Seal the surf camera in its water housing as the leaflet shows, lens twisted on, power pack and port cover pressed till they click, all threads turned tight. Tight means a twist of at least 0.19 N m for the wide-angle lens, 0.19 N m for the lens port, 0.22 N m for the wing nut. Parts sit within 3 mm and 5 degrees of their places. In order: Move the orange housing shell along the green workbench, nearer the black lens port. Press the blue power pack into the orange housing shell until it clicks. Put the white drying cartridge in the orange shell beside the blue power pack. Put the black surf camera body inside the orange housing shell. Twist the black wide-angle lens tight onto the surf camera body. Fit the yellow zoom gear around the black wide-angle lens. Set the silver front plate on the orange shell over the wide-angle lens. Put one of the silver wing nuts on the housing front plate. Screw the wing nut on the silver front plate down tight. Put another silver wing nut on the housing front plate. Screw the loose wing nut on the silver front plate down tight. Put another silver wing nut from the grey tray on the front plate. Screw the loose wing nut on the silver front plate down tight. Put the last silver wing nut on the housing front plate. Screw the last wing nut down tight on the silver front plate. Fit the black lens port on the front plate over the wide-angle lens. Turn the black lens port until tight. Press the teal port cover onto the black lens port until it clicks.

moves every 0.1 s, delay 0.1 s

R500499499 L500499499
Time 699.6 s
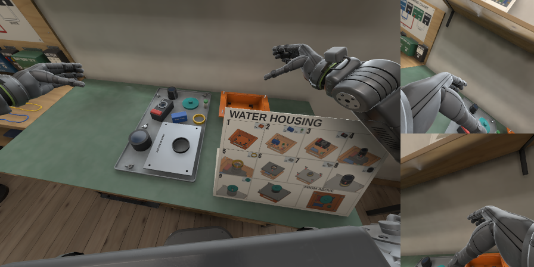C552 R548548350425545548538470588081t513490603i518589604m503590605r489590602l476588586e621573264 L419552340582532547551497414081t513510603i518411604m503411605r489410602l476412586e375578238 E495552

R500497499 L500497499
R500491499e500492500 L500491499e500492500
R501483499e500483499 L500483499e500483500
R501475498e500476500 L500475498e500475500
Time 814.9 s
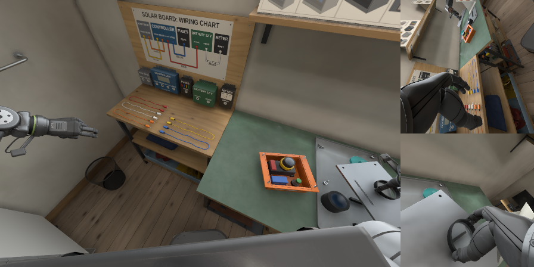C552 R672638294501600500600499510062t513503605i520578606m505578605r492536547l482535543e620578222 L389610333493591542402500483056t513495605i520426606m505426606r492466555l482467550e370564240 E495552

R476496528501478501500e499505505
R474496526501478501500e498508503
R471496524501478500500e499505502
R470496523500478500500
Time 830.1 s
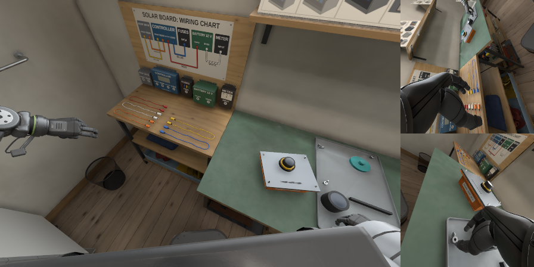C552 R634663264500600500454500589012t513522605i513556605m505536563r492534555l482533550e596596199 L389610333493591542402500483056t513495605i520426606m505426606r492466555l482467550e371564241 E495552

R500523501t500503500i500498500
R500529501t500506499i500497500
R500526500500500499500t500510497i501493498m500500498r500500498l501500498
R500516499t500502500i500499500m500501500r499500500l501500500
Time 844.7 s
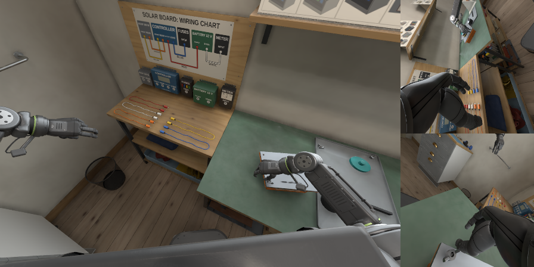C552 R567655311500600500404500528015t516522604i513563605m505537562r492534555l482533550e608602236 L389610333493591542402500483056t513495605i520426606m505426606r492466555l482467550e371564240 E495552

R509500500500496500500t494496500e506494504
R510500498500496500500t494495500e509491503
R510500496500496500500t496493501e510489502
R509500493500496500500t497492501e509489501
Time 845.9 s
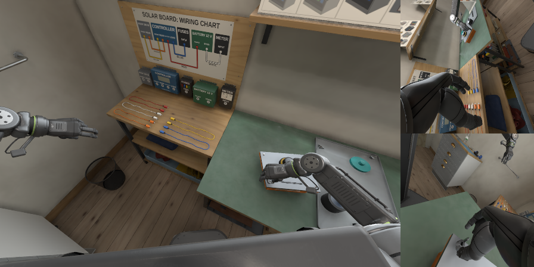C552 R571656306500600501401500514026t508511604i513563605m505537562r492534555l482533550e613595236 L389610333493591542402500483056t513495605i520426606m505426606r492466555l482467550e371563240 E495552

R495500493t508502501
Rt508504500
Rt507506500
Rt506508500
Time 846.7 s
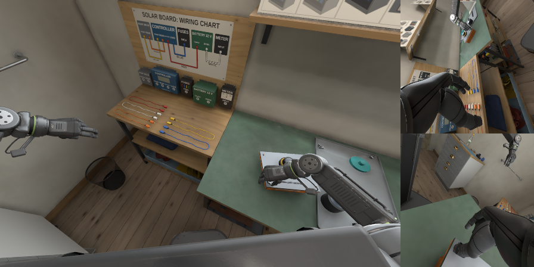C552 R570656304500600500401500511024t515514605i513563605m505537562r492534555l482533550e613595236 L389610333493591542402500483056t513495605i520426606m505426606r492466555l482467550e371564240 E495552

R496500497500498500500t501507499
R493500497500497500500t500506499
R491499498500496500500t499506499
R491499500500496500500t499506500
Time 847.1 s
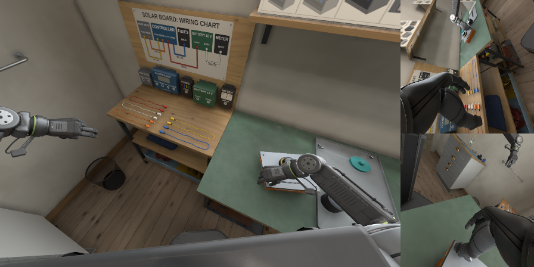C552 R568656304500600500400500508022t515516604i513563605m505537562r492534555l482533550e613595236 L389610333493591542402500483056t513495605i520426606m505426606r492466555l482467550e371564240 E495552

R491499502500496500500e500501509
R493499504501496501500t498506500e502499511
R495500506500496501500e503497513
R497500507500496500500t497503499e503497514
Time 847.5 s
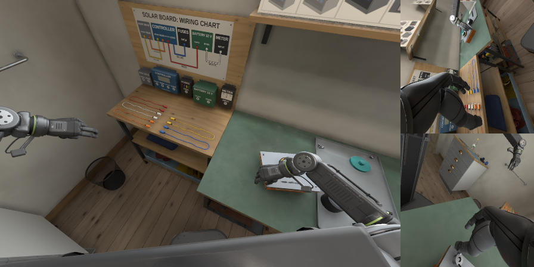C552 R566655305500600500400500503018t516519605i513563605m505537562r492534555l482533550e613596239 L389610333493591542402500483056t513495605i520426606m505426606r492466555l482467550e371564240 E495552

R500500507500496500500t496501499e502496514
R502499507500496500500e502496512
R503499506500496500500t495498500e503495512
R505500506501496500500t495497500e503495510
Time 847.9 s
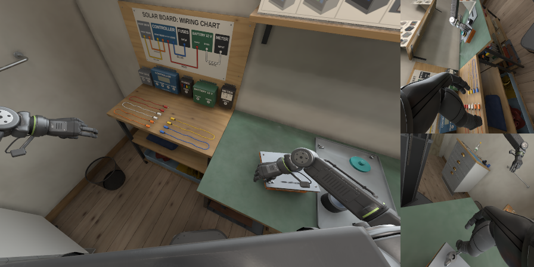C552 R565656308500600500400500498016t515521604i513563605m505537562r492534555l482533550e614594244 L389610333493591542402500483056t513495605i520426606m505426606r492466555l482467550e371564240 E495552

R507500505501496500500t495496500
R509500503500496500500t495495500
R509500501500496500500e503495505
R510500499500496500500t497494501e505492505
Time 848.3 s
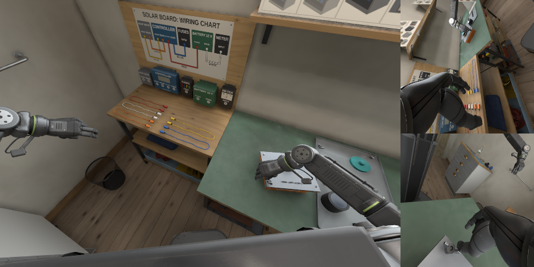C552 R568656309500600500400500493017t512521604i513563605m505537562r492534555l482533550e615593247 L389610333493591542402500483056t513495605i520426606m505426606r492466555l482467550e371564240 E495552

R510500496500496500500t498493501e506490504
R510500495500496500500t499492501e506490502
R509501493500496500500t500492501
R507501491500496500500
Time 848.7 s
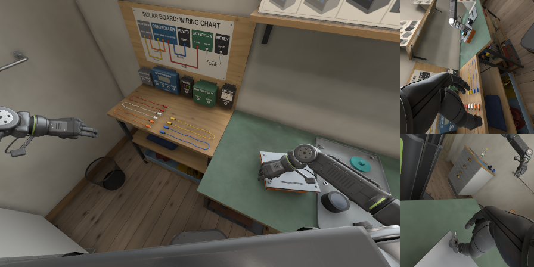C552 R571655308500600500401500488019t509518604i513563605m505537562r492534555l482533550e617589248 L389610333493591542402500483056t513495605i520426606m505426606r492466555l482467550e371564240 E495552

R505501489500496500500t503493500
R503500488500496500500t504494500
R502500488500496500500t506495500
R499500488499496500500t507498500
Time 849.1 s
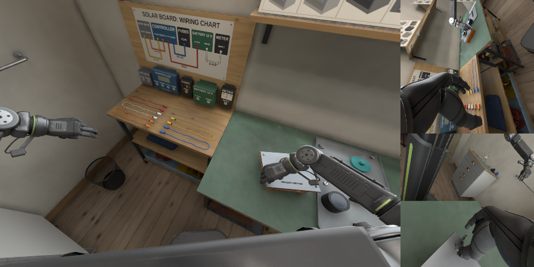C552 R572656305500600501401501483025t508513604i513563605m505537562r492534555l482533550e618587247 L389610333493591542402500483056t513495605i520426606m505426606r492466555l482467550e371563240 E495552

R497500489499496500500t507500501
R495500490499496500500t508502501
R494500492500496501500t508504501
R492500493500496501500t507506500
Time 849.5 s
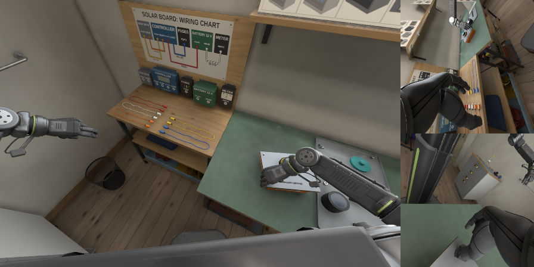C552 R570656302500600500403500478029t511509605i513563605m505537562r492534555l482533550e618586246 L389610333493591542402500483056t513495605i520426606m505426606r492466555l482467550e371563240 E495552

R491500496500496500500t505508500e499502504
R491500498500496500500t503509499e499501508
R491500500500496500500t502510499e499500509
R492499502500496500500t500510499e498501510
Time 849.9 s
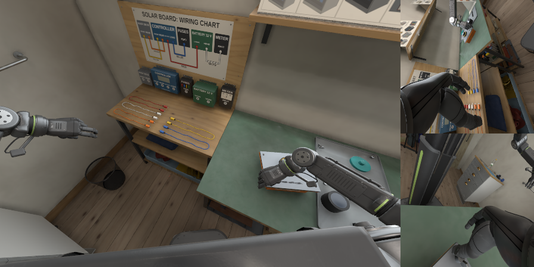C552 R568656302500600500404500473026t517511605i513563605m505537562r492534555l482533550e618587248 L389610333493591542402500483056t513495605i520426606m505426606r492466555l482467550e371563240 E495552

R494499504500496500500t498510499e497502510
R496499505500496500500t497508499e497502511
R497500506500496500500t495507499e497502511
R499500507500496500500t494504499e498501511
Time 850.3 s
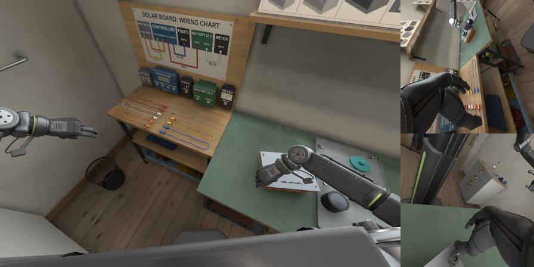C552 R566656303500600500405500468019t518518604i513563605m505537562r492534555l482533550e617587251 L389610333493591542402500483056t513495605i520426606m505426606r492466555l482467550e371564240 E495552

R501499507500496500500e498500510
R504499507500496500500t494500500e499499509
R506500506500496500500t494497500e499498508
R508500504500496500500t495495501e500496507
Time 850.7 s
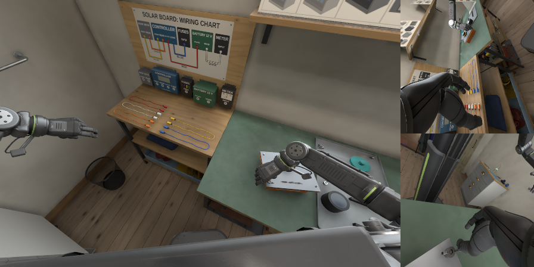C552 R566656306500600500407500463014t514523603i513563605m505537562r492534555l482533550e617587255 L389610333493591542402500483056t513495605i520426606m505426606r492466555l482467550e371563240 E495552

R509500503500496500500t495494501e501495506
R510500501501496500500t496493501e502494505
R511500499500496500500t497492501e503493504
R511500497500496500500t499491501e504492503
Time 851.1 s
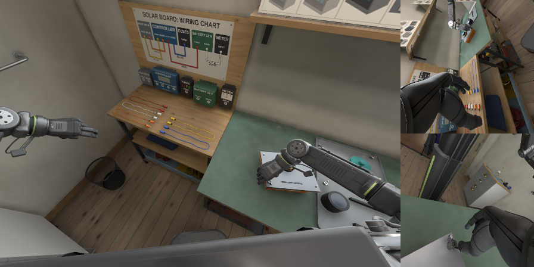C552 R569656307500600500409500458015t510522604i513563605m505537562r492534555l482533550e618586257 L389610333493591542402500483056t513495605i520426606m505426606r492466555l482467550e371564240 E495552

R510501495t500490501
R509501494t502490501
R507501492t504491501
R506500493t505499500i499496500
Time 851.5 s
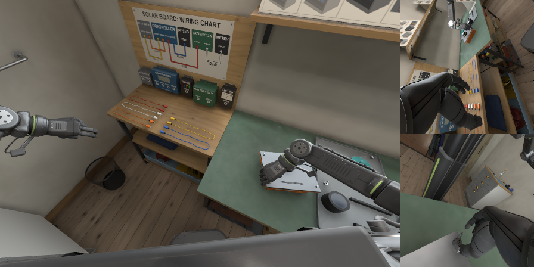C552 R572656305500600500410500456021t507516604i513563605m505537562r492534555l482533550e619583257 L389610333493591542402500483056t513495605i520426606m505426606r492466555l482467550e371563240 E495552

R507499497t506502500i500491500
R507499501t506507500i500498500l500500499
R507499503t506512499i501494499m500500498r500500498l500500498
R506500502500502500500t505515497i501491497m500500497
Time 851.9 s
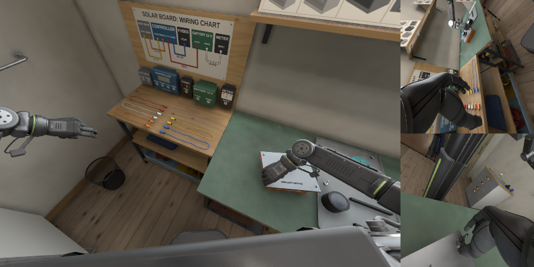C552 R573656305500600500410500456016t508519604i513557605m505537562r492534555l482533550e619581257 L389610333493591542402500483056t513495605i520426606m505426606r492466555l482467550e371563240 E495552

R506500501500505500500t505513497r500500497l501500498
R505500500500510500500i501492498m500500497l501500498
R503499499500516500500t503505500i500498500m500500497r500500498
R501499498500520500500t503502500r499500498l500500498
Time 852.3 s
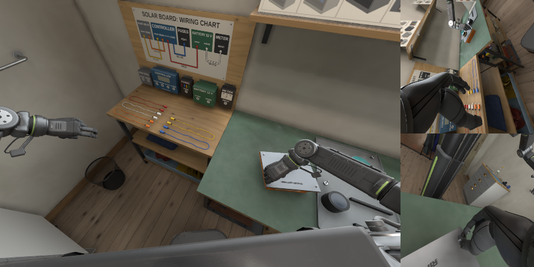C552 R575656306500600500407500463003t510528602i514551603m506537558r492534552l483533547e620581256 L389610333493591542402500483056t513495605i520426606m505426606r492466555l482467550e371563240 E495552

R501499498500521500500t503503500i500499500m500500498r499500498
R501499498500522500500t503504500i500497500r500501498l500501499
R501500498501522500500r500501499l500501499
R500499498501522500500
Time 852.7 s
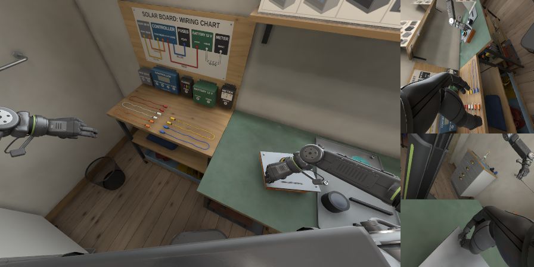C552 R575656306500600500401500489003t510528603i514551604m506537556r492534550l482533546e622576253 L389610333493591542402500483056t513495605i520426606m505426606r492466555l482467550e371563240 E495552

R500500499500522500500t503505499i500495499
R500500499500522501500t503506499
R500500499500522501500
R500500499500522500500t503504499i500497499r500501499
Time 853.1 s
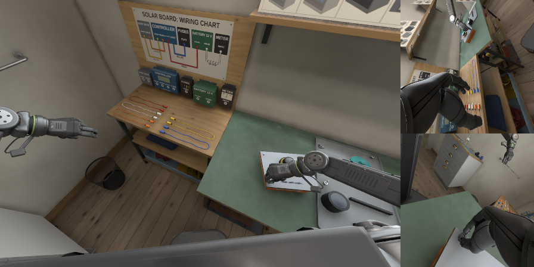C552 R575656306500600500401500516003t509529604i513551605m506537556r492535550l482534545e624571251 L389610333493591542402500483056t513495605i520426606m505426606r492466555l482467550e371563240 E495552

R501500499500522500500t504503500i500498500
R501500499500522500500t504502500i500499500m500500501r500500501
R501500499500522500500m500500502l500500501
R501500499500521500500r500499502l500499502
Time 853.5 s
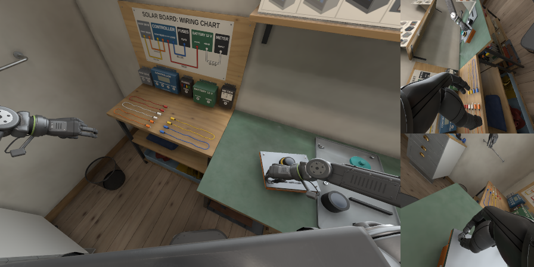C552 R575656307500600500408500539003t509528604i514551605m506537556r492535549l482534545e626565250 L389610333493591542402500483056t513495605i520426606m505426606r492466555l482467550e371563240 E495552

R501501499501521500500t504501500m500500502r500499502
R501501499501522500500t504499500i499500500m500500502r500499502l501499502
R500500499500522500500t504501500i499499500m500500502r500500502
R500500499500521501500t504499500i499500500m500500502
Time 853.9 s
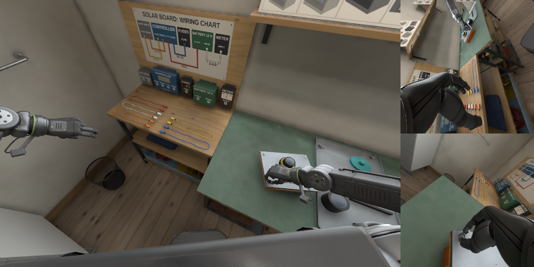C552 R575656306501600500424501565004t508528604i514552605m506537559r492534552l482533548e627561251 L389610333493591542402500483056t513495605i520426606m505426606r492466555l482467550e371564240 E495552

R500500499500522501500r500500501l500500501
R500500499500522501500r500500501
R501500500501523500500t506499501e499514483
R501500500501523500500m500500501
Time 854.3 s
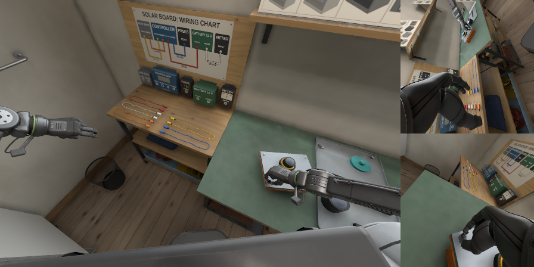C552 R575656306500600499444500583004t506527603i514551605m506537560r492534554l482533549e627561248 L389610333493591542402500483056t513495605i520426606m505426606r492466555l482467550e371563240 E495552

R502500500501523499500
R502500499500522500500
R502500499500522500500
R502500499500520500500r500500501
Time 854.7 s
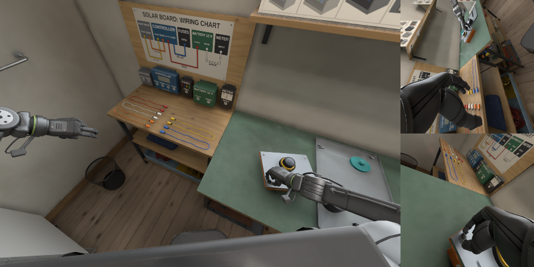C552 R575656306500600500468500595004t505527604i515551605m506537561r492534554l482533549e626569241 L389610333493591542402501483056t513495605i520426606m505426606r492466555l482467550e371564240 E495552

hold
R502500499500506500500
hold
hold
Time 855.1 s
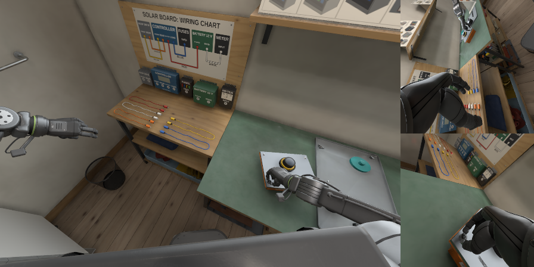C552 R575656306499600500482500598004t503527603i515551605m506537561r492534555l482533549e624575235 L389610333493591542402501483056t513495605i520426606m505426606r492466555l482467550e371564240 E495552

R503500499500508499500
R503500499500515499500
R503500499500514499500
hold
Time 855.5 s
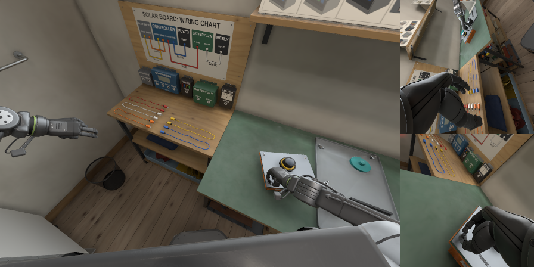C552 R575656306500600500492500600004t503527603i515551605m506537561r492534555l482533549e623578233 L389610333493591542402501483056t513495605i520426606m505426606r492466555l482467550e372564240 E495552

hold
R503500499
hold
hold
R501500499500500500500
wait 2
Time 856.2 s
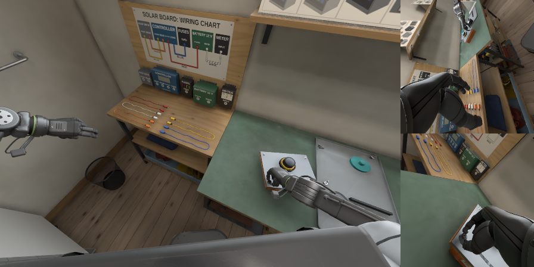C552 R575656307500600500495500600004t503527603i515551605m506537561r492534555l482533549e621580231 L389610333493591542402501483056t513495605i520426606m505426606r492466555l482467550e371564240 E495552

hold
R501500499500500500500
hold
hold
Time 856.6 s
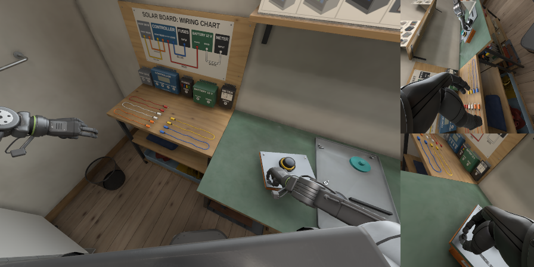C552 R574656307499600500495500600004t503527603i515551605m506537561r492534555l482533549e621580231 L389610333493591542402500483056t513495605i520426606m505426606r492466555l482467550e371564240 E495552

hold
R501500499500500500500
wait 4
Rt510497501i499504500l500500501
Rt509492501i498509500m500500501
Rt509488501i498513500r500500501
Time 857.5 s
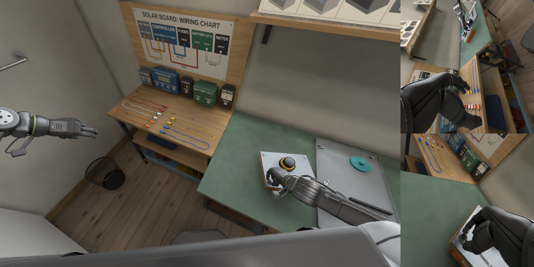C552 R574656307499600500494500600005t503526603i515551605m506537561r492534555l482533549e621580232 L389610333493591542402500483056t513495605i520426606m505426606r492466555l482467550e371564240 E495552

Rt509487501i497514501
Rt511487501i497516501
Rt510493501i497515501
Rt503499500i498512500
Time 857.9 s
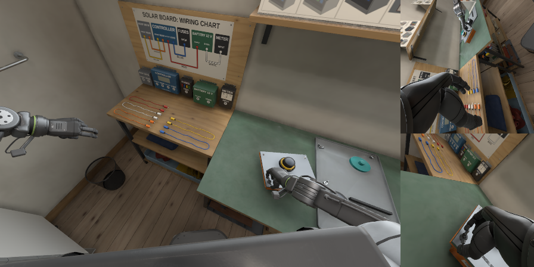C552 R574656307499600500494500600021t511514604i514559605m506537562r492534555l482533550e622580232 L389610333493591542402500483056t513495605i520426606m505426606r492466555l482467550e371564240 E495552

Rt500501500i500502500
R501499499500501500500t498503500i501496500
R502498498500502499500
hold
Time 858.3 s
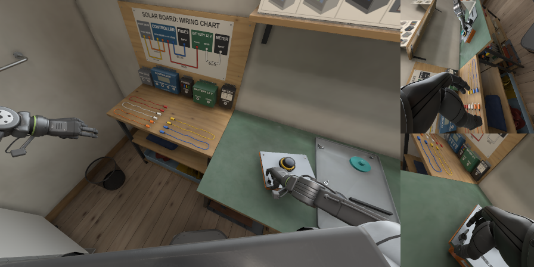C552 R574656307499600500495500600027t514513604i512569605m506537562r492534556l482533550e621580231 L389610333493591542402500483056t513495605i520426606m505426606r492466555l482467550e371564240 E495552

Ri500498500
hold
hold
R499487499
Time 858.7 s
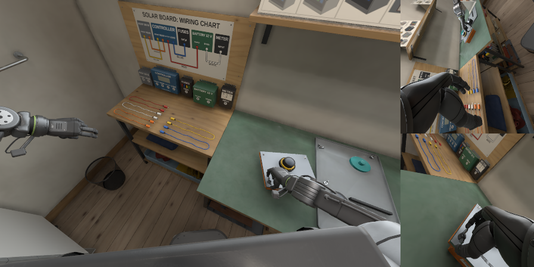C552 R575656307500600500496500600024t513514604i513565605m506537562r492534556l482533550e621580231 L389610333493591542402500483056t513495605i520426606m505426606r492466555l482467550e371564240 E495552

R495474501
R482464506501495500500
R467463511501489500500
R454468516500483500500
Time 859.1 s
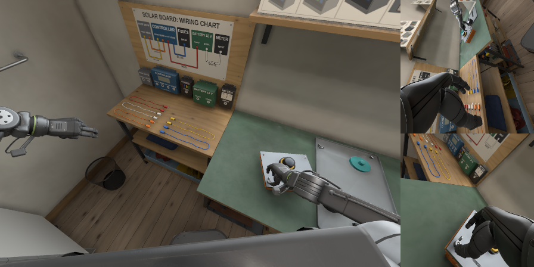C552 R571646308500600500493500600024t513514604i513565605m506537562r492534556l482533550e623576234 L389610333493591542402500483056t513495605i520426606m505426606r492466555l482467550e371564240 E495552

R446474520500480500500
R441478522500479500500
R438479522500478501500
R437478521500478501500
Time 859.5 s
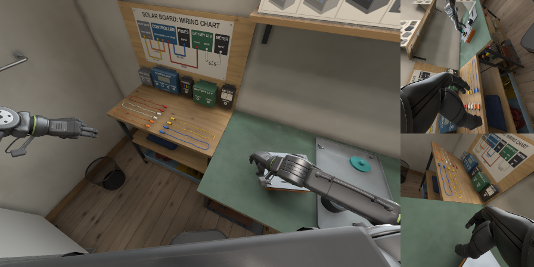C552 R552637315501600500470500595024t513514604i513565605m506537562r492534556l482533550e620584245 L389610333493591542402500483056t513495605i520426606m505426606r492466555l482467550e371564240 E495552

R437478522500477501500
R437479522500477501500
R438480522500478501500e461515558
R442483520501478501500e468499559
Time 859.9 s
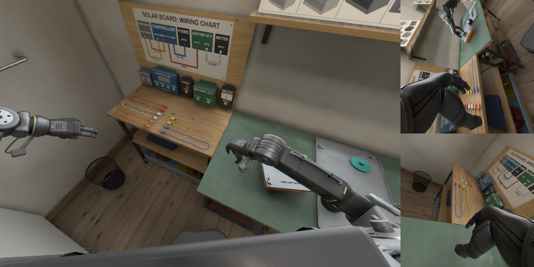C552 R529630323501600500444501583024t513514604i513565605m506537562r492534556l482533550e606599262 L389610333493591542402500483056t513495605i520426606m505426606r492466555l482467550e371564240 E495552

R448488518501480501500e473490554
R463498513500486501500e481490538
R478506508e487496520
R491508503
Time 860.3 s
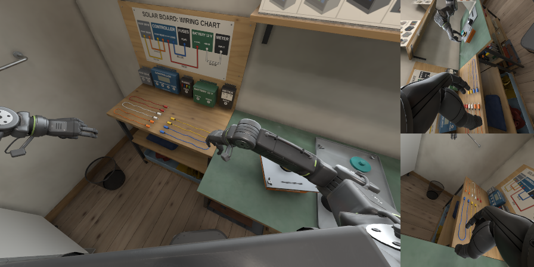C552 R512627329501600500428501569024t513514604i513565605m506537562r492534556l482533550e596598281 L389610333493591542402500483056t513495605i520426606m505426606r492466555l482467550e371563239 E495552

R497504500
hold
hold
hold
hold
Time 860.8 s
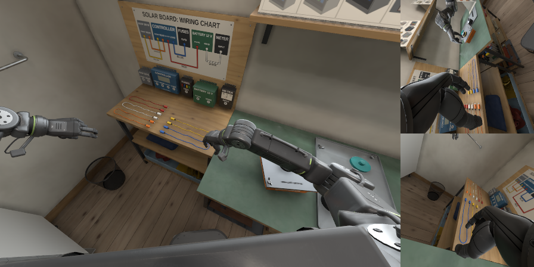C552 R510629330500600500427500569024t513514604i513565605m506537562r492534556l482533550e594598283 L389610333493591542402500483056t513495605i520426606m505426606r492466555l482467550e371563240 E495552

B497497505
B491491515
B485484525
B479478535
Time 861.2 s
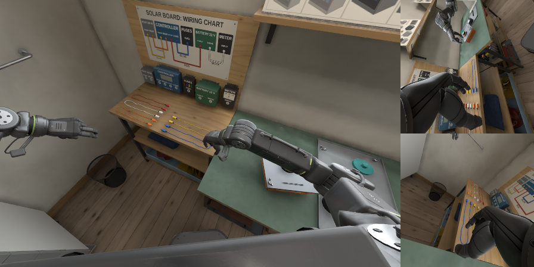C552 R511629329500600499427501569024t513514604i513565605m506537562r492534556l482533550e595598281 L390611332493591542402501483056t513495605i520426606m505426606r492466555l482467550e372563240 E495552

B473472544
B468467553
B465462561
B462457567
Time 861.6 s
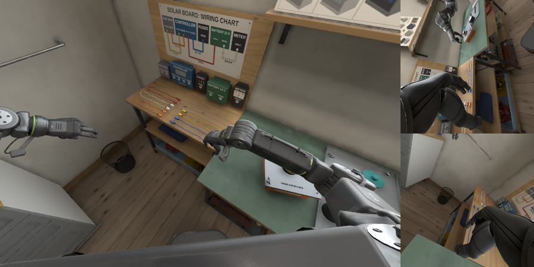C552 R511629330500600500427500569024t513514604i513565605m506537562r492534556l482533550e595598282 L390610333493591542402500483056t513495605i520426606m505426606r492466555l482467550e370563244 E495552

R502500500 B459454572
B456451575
B455450578
B455449579
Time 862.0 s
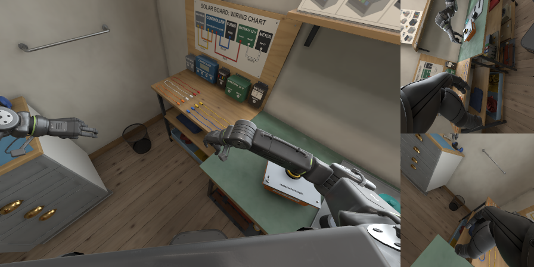C552 R511629330500600500427500569024t513514604i513565605m506537562r492534556l482533550e594598282 L390610333493591542402501483056t513495605i520426606m505426606r492466555l482467550e370563246 E495552

B455449578
B456451576
B459453573
B461456569
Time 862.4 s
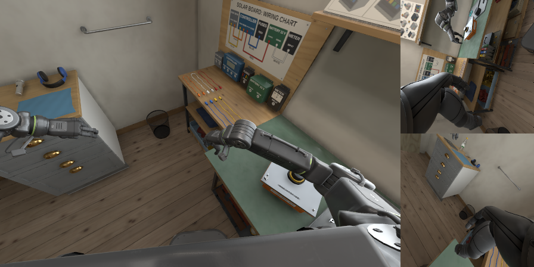C552 R510629331500600500427500569024t513514604i513565605m506537562r492534556l482533550e594598283 L390610333493591542402500483056t513495605i520426606m505426606r492466555l482467550e369564247 E495552

B464460563
B468465555
B472471547
B477477538
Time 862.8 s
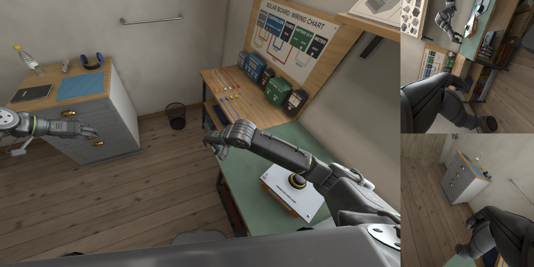C552 R510629331500600500427500569024t513514604i513565605m506537562r492534556l482533550e593598283 L389610334493590542402500483056t513495605i520426606m505426606r492466555l482467550e370564245 E495552

B483482528
B489489518
B495495508
hold
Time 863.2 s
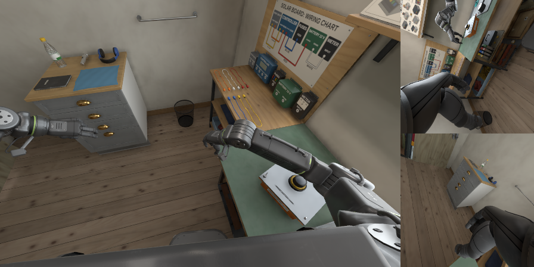C552 R510629331500600500427500569024t513514604i513565605m506537562r492534556l482533550e593598283 L389610333493590542402500483056t513495605i520426606m505426606r492466555l482467550e370564241 E495552

hold
hold
hold
hold
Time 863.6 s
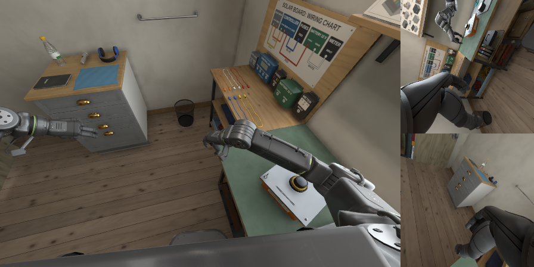C552 R510629330500600500427500569024t513514604i513565605m506537562r492534556l482533550e595598282 L390610333493591542402501483056t513495605i520426606m505426606r492466555l482467550e372563239 E495552

hold
hold
hold
hold
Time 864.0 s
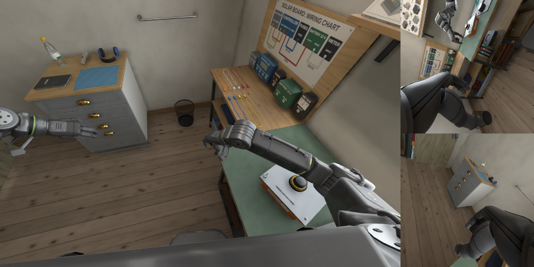C552 R510629330500600500427500569024t513514604i513565605m506537562r492534556l482533550e594598282 L389610333493591542402500483056t513495605i520426606m505426606r492466555l482467550e371563240 E495552

hold
hold
R505497504500502500500t500504500i500495500
R509494511501504501500
R520487525500508501500t500504500i500495500
